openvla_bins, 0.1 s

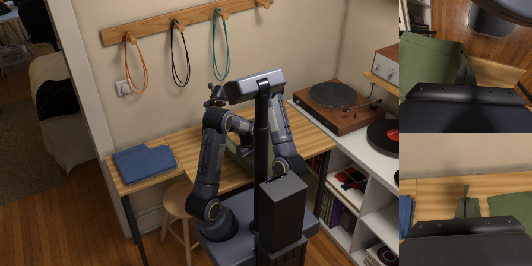R 69 -123 2073, -11 30 95, 90 -37 22, 3. L 243 137 1823, 16 73 67, -83 47 -31, 4. Base. Camera 2173, -9 -78 -62

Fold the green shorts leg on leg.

128 128 128 128 128 128 1 128 128 128 128 128 128 14 128 109 128
